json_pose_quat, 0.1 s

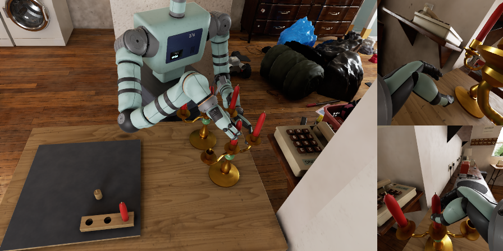R 582 -148 246, 36 61 -70, 87 -49 2, 13, tips 12 25 104, 18 50 105, 4 51 105. L 513 -6 64, 45 -84 -29, -88 -47 0, 53, tips 13 -6 104, 18 -71 106, 3 -72 106. Base. Camera 884 -623 790, -53 47 -71, 61 79 7
{"right": {"position": [0.582, -0.148, 0.246], "rotation": [0.188, -0.794, -0.469, -0.336], "gripper": 0.013, "thumb": [0.012, 0.025, 0.104], "index": [0.018, 0.050, 0.105], "middle": [0.004, 0.051, 0.105]}, "left": {"position": [0.513, -0.006, 0.064], "rotation": [0.305, 0.687, -0.415, 0.512], "gripper": 0.053, "thumb": [0.013, -0.006, 0.104], "index": [0.018, -0.071, 0.106], "middle": [0.003, -0.072, 0.106]}, "base": [0.000, 0.000, 0.000]}

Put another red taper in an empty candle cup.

{"right": {"gripper": 0.010}, "left": {"index": [0.018, -0.072, 0.106]}}
